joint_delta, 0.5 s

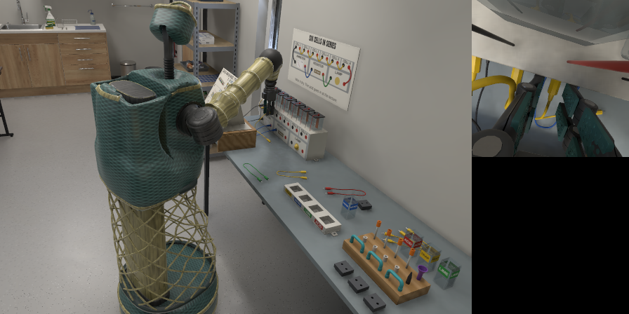R joints 116 -8 38 62 -37 -61 64, 895 148 147, 4 0 -100, -35 -94 -1, 28. Torso joints 629. Base. Camera -792 -1291 957, 62 63 -46, 73 -68 5

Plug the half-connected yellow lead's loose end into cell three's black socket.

R520506507518500494521504 T497
